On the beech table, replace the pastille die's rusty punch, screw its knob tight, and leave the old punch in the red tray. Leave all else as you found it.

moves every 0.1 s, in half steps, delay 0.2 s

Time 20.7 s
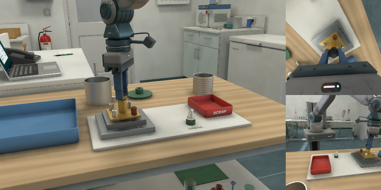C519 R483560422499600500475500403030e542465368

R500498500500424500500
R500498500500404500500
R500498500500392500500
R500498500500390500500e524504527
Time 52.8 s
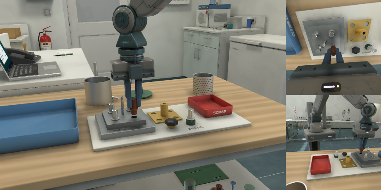C519 R492565418499600500596501527014e557462379

R575482528
R587492531
R594500534
R600500536e559484509
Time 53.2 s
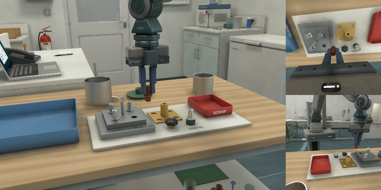C519 R504558423499600500596501527014e566456378

R604502537
R604506537
R600510536
R594512535
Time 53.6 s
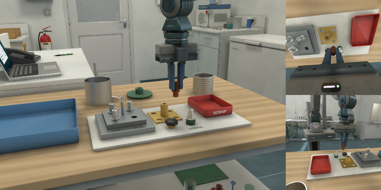C519 R525558431499600500596501527014e578452379

R581514528
R564516524
R547516517
R534514512
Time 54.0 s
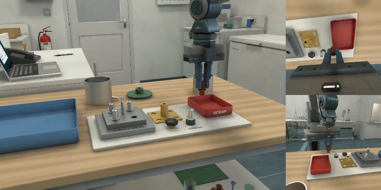C519 R545561439499600500596501527014e588451381

R523510507
R515508506
R509506504
hold
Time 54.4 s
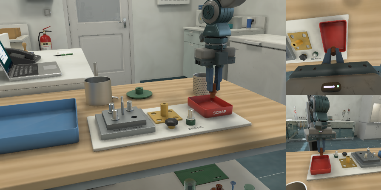C519 R553564442500600500596500527014e591452383

hold
hold
R500508500
R500520500
